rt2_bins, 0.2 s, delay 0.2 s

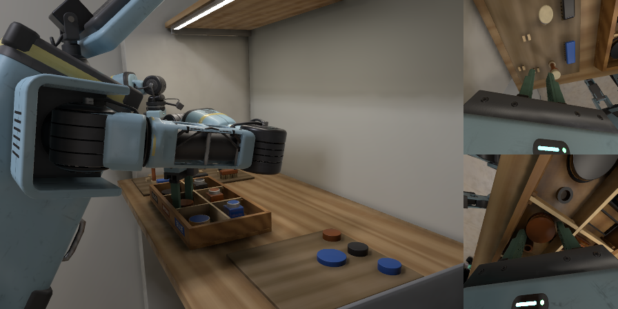R 382 2 44, -1 1 -100, 85 53 -1, 62. L 491 353 154, 0 0 -100, -64 -77 0, 24. Base. Camera -85 -843 358, 59 78 -19, 79 -61 -4

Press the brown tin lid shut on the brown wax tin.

0 128 128 129 126 127 128 112 128 128 128 128 128 128 199 128 128 128
